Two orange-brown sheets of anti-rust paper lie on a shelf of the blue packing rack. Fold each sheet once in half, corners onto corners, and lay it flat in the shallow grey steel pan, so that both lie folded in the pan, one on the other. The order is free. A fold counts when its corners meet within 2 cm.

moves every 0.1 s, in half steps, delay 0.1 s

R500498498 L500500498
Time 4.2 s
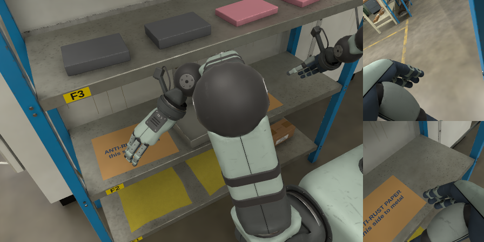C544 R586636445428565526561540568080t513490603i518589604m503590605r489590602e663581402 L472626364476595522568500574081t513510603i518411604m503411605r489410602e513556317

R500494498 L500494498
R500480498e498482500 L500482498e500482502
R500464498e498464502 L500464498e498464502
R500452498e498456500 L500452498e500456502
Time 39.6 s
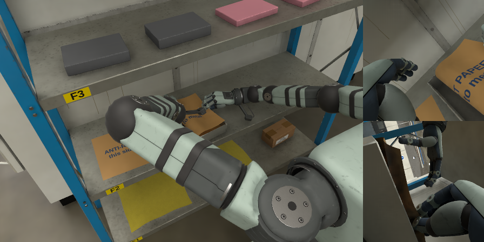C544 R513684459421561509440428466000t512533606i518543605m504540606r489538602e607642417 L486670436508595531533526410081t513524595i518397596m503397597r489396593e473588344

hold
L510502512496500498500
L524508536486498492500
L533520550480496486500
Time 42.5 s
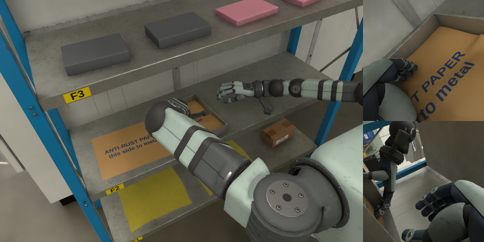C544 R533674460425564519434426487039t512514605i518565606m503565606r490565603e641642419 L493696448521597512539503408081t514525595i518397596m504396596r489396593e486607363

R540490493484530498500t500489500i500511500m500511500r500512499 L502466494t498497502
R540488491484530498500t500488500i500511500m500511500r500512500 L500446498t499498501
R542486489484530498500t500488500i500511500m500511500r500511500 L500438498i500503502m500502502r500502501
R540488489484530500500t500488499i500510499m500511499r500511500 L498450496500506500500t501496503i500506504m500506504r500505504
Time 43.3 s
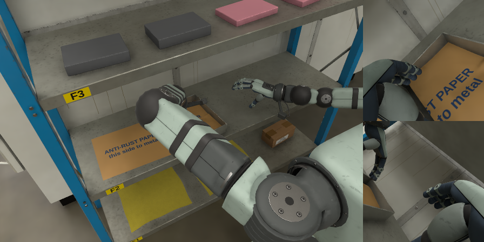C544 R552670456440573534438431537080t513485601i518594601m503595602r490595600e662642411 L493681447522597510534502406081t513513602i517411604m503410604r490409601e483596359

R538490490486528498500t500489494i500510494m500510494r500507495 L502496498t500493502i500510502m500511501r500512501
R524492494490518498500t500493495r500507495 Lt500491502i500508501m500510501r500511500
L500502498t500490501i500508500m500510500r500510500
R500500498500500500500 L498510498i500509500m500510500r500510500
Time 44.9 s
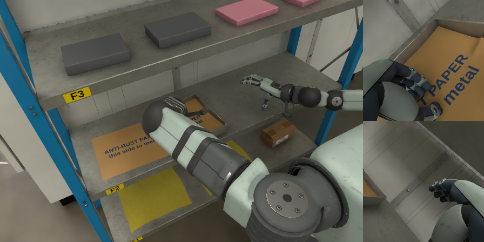C544 R556669455445575536442434548080t512476595i518602596m503603597r490604594e666641409 L492693448521597512534505406020t513475603i518443604m504440604r490435602e485606361

Lt500503501r499511501
hold
Lm500501500r500510500
Lt500502501
Lr500510499
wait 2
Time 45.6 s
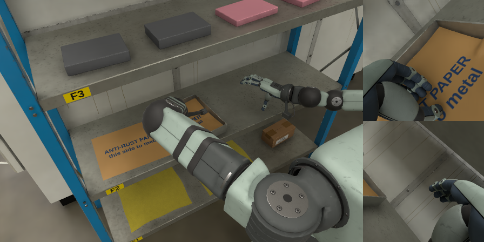C544 R556669455445575536442434548080t512476595i518602596m503603597r490604594e666641409 L492693448520597513534505406023t513478604i518443605m504442605r490440602e485606362

R496498500 Lt499501500i500500501
R494498500
R496500500
Li500501500m500501500r500509500
hold
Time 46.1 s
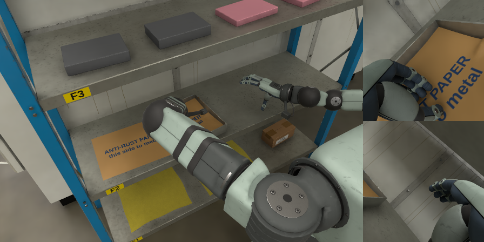C544 R556669456445575536442434548080t512476595i518602596m503603597r490604594e665641409 L492693448520597513534505406023t513478604i518443605m504443605r490440602e485606362

hold
hold
L504492486
L504460484m500499500r500507499
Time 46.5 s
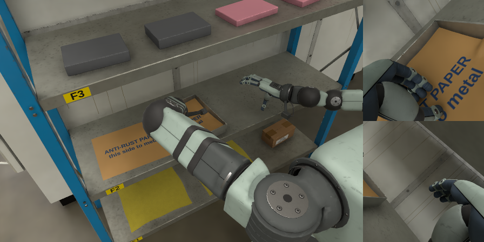C544 R555669456445575536441434548080t512476595i518602596m503603597r490604594e665641409 L492692447521597510534503406023t513479604i518443605m504443605r490447603e484605361

L500426492t500514502i500486500m499486501r499489501
L498414492502500500500t497536496i500463494m499462495r499459496
L488422478512500508500t499547487i500455488m500451487r500448487
L479438460524498514500t500536485i500462485m500464487r501460486e457464443
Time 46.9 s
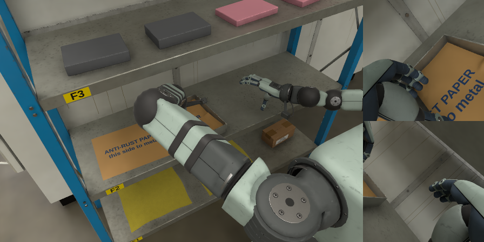C544 R556669456445575536442434548080t512476595i518602596m503603597r490604594e666641409 L491675444517597516534510406081t511518600i518404599m503402598r489403597e481592356

L471460446528498518500t500521487i500479488
L465476438530500520500t501508493m500493495r500491494
L459498427528504518500t501504496
L451516417526508518500
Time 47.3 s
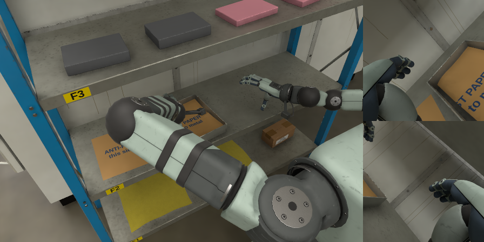C544 R556669456445575536442434548080t512476595i518602596m503603597r490604594e666641409 L484671432505594535531531410081t512531590i518390590m503390591r490390589e470590340

L445528413524512518500
L445536413520516516500e463554418
L445544417518520514500
L445548421518520514500
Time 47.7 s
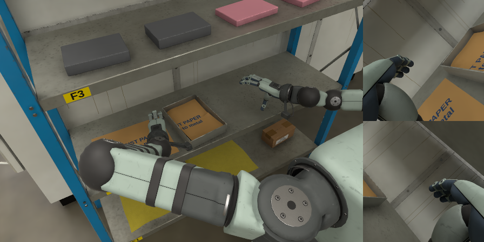C544 R555669456445575536441434548080t512476595i518602596m503603597r490604594e666641409 L470679412498586550514550414081t513532589i518390589m503390591r490389588e462600322

L443554431518522512500
L443560441516522510500
L449568453516522506500
L456572469514520502500
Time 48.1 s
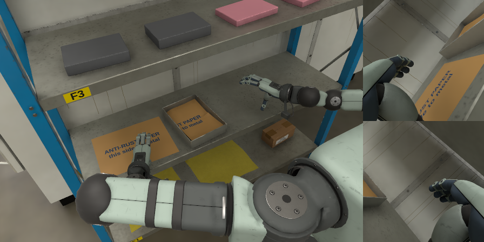C544 R555669456445575536441434548080t512476595i518602596m503603597r490604594e665641409 L459691402501581559498559419081t513532589i518390589m503390591r490389588e461613317

L468574484512516500500
L478570488510514498500
L488542492
L496512496
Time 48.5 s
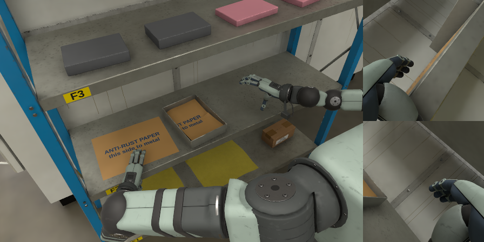C544 R555669456445575536441434548080t512476595i518602596m503603597r490604594e665641409 L454705399508576564491564424081t513532589i518390589m503390591r490389588e466633321

hold
hold
L500500500
L500504498
L502508498
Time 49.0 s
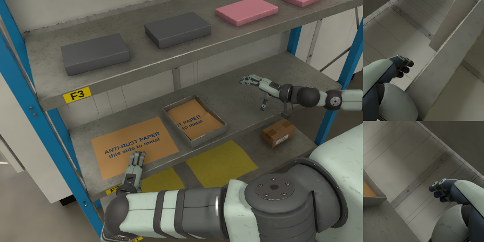C544 R555669456445575536441434548080t512476595i518602596m503603597r490604594e665641409 L454705399508576564491564424081t513532589i518390589m503390591r490389588e466633321

L502510500
L502510500
L502508500
L500510498
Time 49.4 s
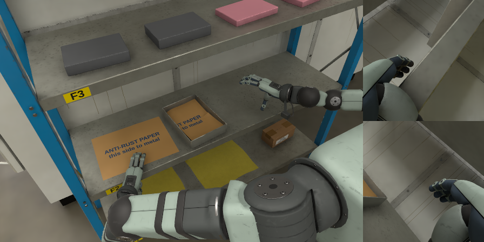C544 R555669456445575536441434548080t512476595i518602596m503603597r490604594e665641409 L454708399508577564491564424081t513532589i518390589m503390591r490389588e468636321

L500510500
L502510500
L502510500
L500498498500500500500i500501501
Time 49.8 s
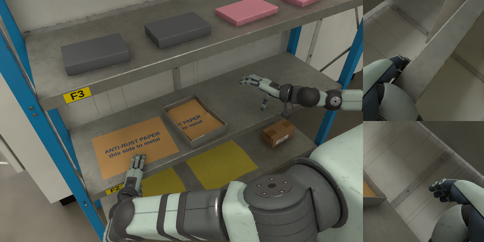C544 R555669456445575536441434548080t512476595i518602596m503603597r490604594e665641409 L454709399508576564491565424081t513532589i518389589m503388590r490389588e469639322

hold
L500496500
hold
hold
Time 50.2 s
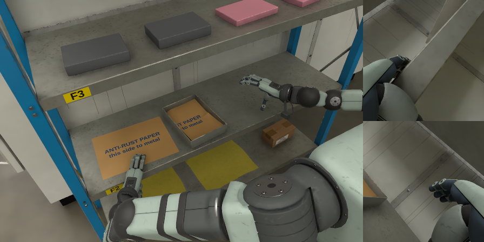C544 R555669456445575536441434548080t512476595i518602596m503603597r490604594e665641409 L454709399508576565491565425081t513532589i518390589m503389590r490389588e469639322

hold
Lm501501501
L502500498498500500500
L504500498
L518502494498488502500i500501501
L536502490498474502500m501502501
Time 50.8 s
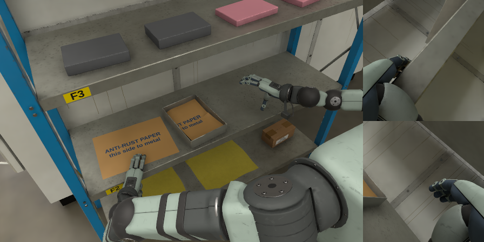C544 R555669456445575536441434548080t512476595i518602596m503603597r490604594e665641409 L455709399505576564494564424081t513532589i518389589m503388590r490389588e468636321

L544502491498468500500
L544502493500468500500i500502501m500503502
L540502497500468500500
L536502500498468500500m500504502
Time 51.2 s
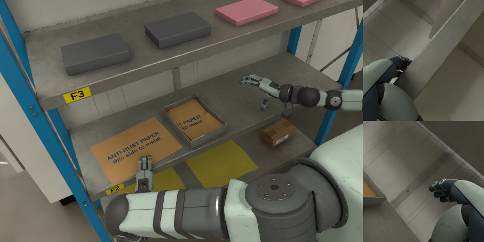C544 R556669456445575536441434548080t512476595i518602596m503603597r490604594e665641409 L463709397490576564512565425081t513532589i518389589m503388590r490389588e466633321

L532502500498466500500i500503502m501504502
L528502500500466500500
L528502504500466500500m501504502
L526502506498468500500m501505503
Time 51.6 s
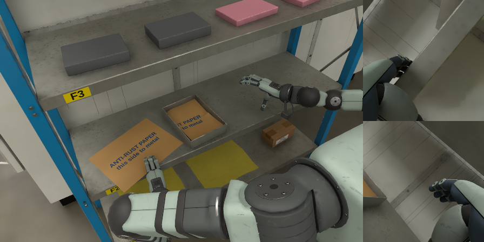C544 R556669456445575536441434548080t512476595i518602596m503603597r490604594e665641409 L469709398474576559531565430081t513532589i518390589m503388590r490389588e468637323

L526502510498468502500
L526504512498466500500
L526504514500466500500i500502502
L530506514498468500500
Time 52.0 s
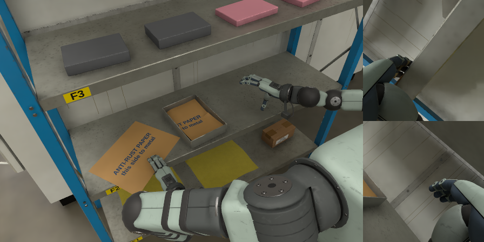C544 R556669456445575536441434548080t512476595i518602596m503603597r490604594e665641409 L473709400462576552545565438081t513532589i518390589m503389591r490389588e475645330

L544518511492474500500
L542510515494474502500
L512492516500476500500m501508504
L488490506502482498500i501506504
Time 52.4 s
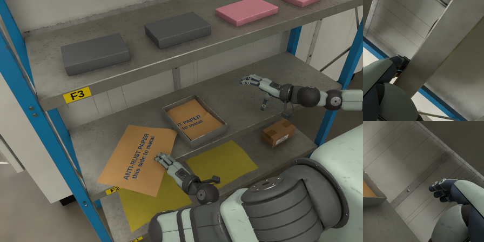C544 R556669456445575536442434548080t512476595i518602596m503603597r490604594e665641409 L480709404451577542557564448081t513532589i518389589m504389590r489388588e490664322

Li500504503m501506503
L498500498i500501500m500504502
L498500498500500500500i499500500e504506492
Lm499503502
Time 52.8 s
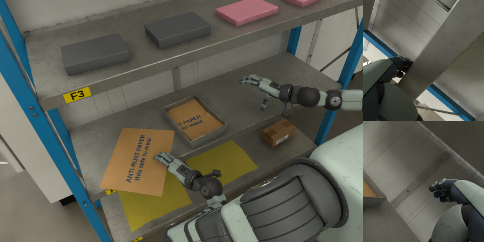C544 R556669456445575536442434548080t512476595i518602596m503603597r490604594e665641409 L479708404450577541559564451081t513532589i518392591m504392592r489389588e491666321

Li500498499m499502501
Lm499501501
hold
L500492498m499501501e502500494
L500478498m499501501e502504486
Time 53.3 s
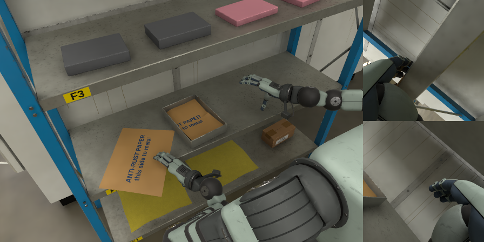C544 R556669456445575536442434548080t512476595i518602596m503603597r490604594e665641409 L479708404450577541559564451081t513532589i518390590m504392592r489389588e492666320

L506474474506506506500m500499500e509516452
L513476436514512516500t500499501i500501501m500500501r500501501e515522412
L505480416522514522500t500496504i500505504m500504503r500505504e507510400
L495482416524516522500t500493506i500508506m500507505r500508506e495494408
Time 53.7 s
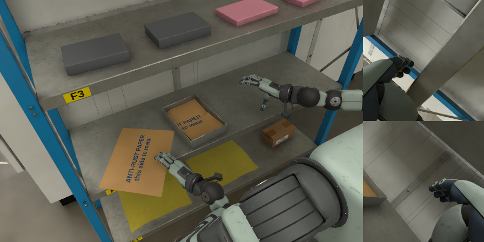C544 R556669456445575536442434548080t512476595i518602596m503603597r490604594e665641409 L480703396448570548551571452081t513531589i518391590m503392593r490389588e493669305

L479486430524518520500t500490508i500510508m500510507r500510508e487482422
L463488444524518520500t500490507i500511508m500511508r500511508e487478432
L445492453522518518500i500512507m500511507r500511507e491480442
L427496457522518516500t500495502i500512506m500511505r500512506e495482452
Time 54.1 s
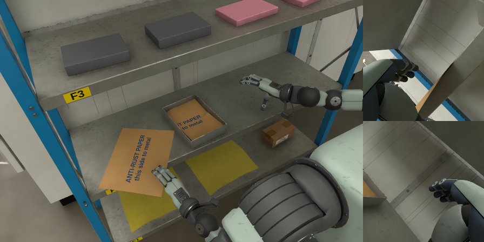C544 R556669456445575536442434548080t512476595i518602596m503603597r490604594e665641409 L474700382445552566533585460081t513520598i518402600m503403602r490401598e491665289

L417496459522518514500t500495502i500511504m500511502r500511503e498488466
L414498463520516512500t500494503i500511503m500511501r500511502e496492488
L422496479516514510500t500493503i500508501m500511500r500511500e494498510
L434490499512510508500t500494503i500508500m500511500r500511500e496504524
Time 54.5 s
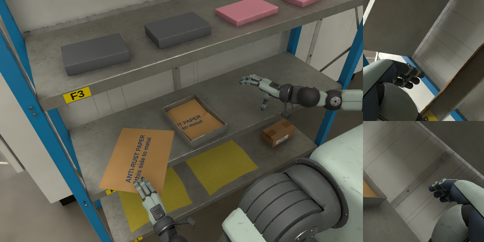C544 R555669456445575536441434548080t512476595i518602596m503603597r490604594e665641409 L456699375450536579519593470081t513514602i518417605m503417605r490416602e490663286

L458490519506506504500t500493502i500508500m500511500r500511500e496506530
L486492534502502502500t500491501i500510500m500511500r500510500e496506530
L498492530t500491501i500510500m500511500r500511500
Lt500491500i500511500m500511500r500511500
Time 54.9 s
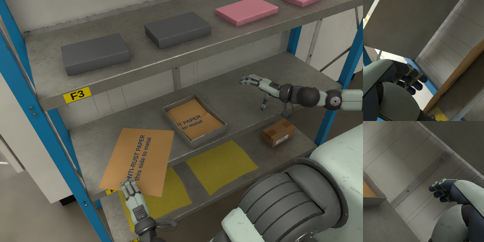C544 R555669456445575536441434548080t512476595i518602596m503603597r490604594e665641409 L449697380453531583515595473062t513504604i518428605m503431605r490429602e489664292

Lt500491500i500511500m500505500r500510500
Lt500490500i500505500m500505500r500505500
Lt500489500i500505500m500503500r500503500
Lt500489500i500503500
